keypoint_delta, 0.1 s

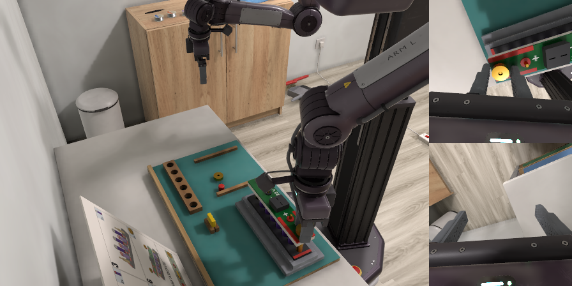R -63 566 1131, -2 98 17, 11 17 -98, 110. L 158 603 486, 0 100 1, -4 -1 100, 33. Base. Camera 717, -2 61 79, 100 3 0

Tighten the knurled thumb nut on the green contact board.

R500500500 L500500501478500492523500504 B500500500
